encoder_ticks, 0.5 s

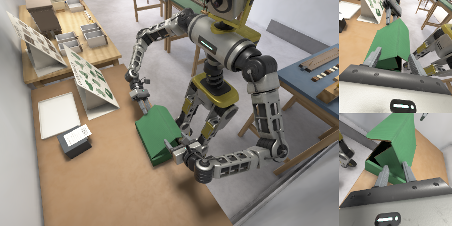R joints 45 49 -73 102 -68 40 -113, 392 -46 127, 2 85 -52, 71 36 61, 38. L joints 11 48 -14 99 -67 82 -82, 374 191 180, -6 -90 -43, -100 9 -4, 74. Torso joints 473. Base. Camera 592 469 806, -34 -52 -79, -85 52 3
2558,2605,1222,3211,1271,2499,758,38,2171,2599,1891,3171,1287,2983,1116,74,473,0,0,2048

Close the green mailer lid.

2559,2604,1220,3210,1269,2499,760,38,2176,2566,1852,3221,1244,2930,1172,74,473,0,0,2048
